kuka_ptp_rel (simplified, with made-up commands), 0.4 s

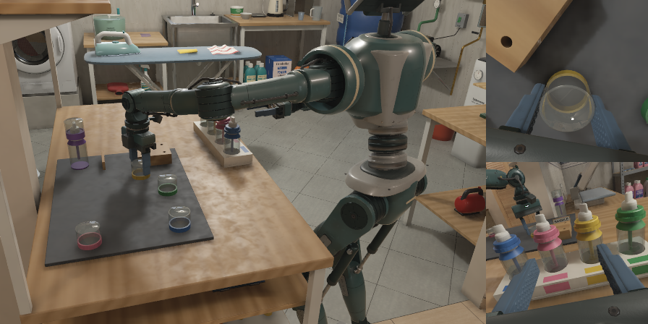R joints 48 32 -80 111 -11 -10 -115, 422 104 125, 38 92 -8, 92 -39 -1, 70. L joints 80 75 -93 71 -88 76 -93, 442 564 38, 1 0 -100, -100 -2 -1, 53. Torso joints 418. Base. Camera -602 1170 639, 64 -63 -44, -69 -72 3

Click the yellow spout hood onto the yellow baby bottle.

R: PTP_REL {A1 0.04, A2 0.04, A3 0.00, A4 0.08, A5 0.03, A6 -0.04, A7 0.01}
L: PTP_REL {A1 3.34, A2 0.98, A3 -0.18, A4 2.12, A5 -0.46, A6 3.10, A7 1.20}
L: GRIP(44.3)
